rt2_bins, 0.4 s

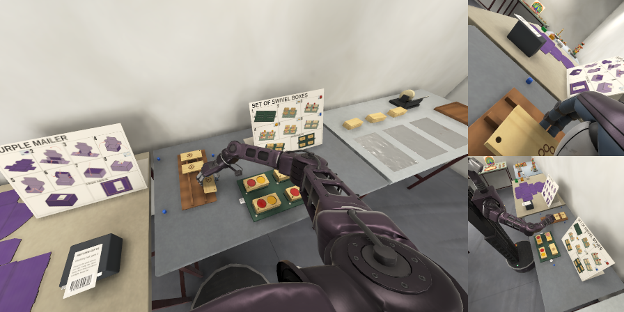R 504 -41 56, 1 23 -97, 4 97 23, 48, tips 13 6 104, 20 67 105, 5 66 105, -8 34 48, -18 34 44. Base. Camera 125 -28 645, 62 -22 -76, -33 -94 0

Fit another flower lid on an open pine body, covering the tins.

0 107 81 159 122 129 79 155 130 142 125 127 121 127 127 122 126 127 129 127 128 129 127 128 128 128
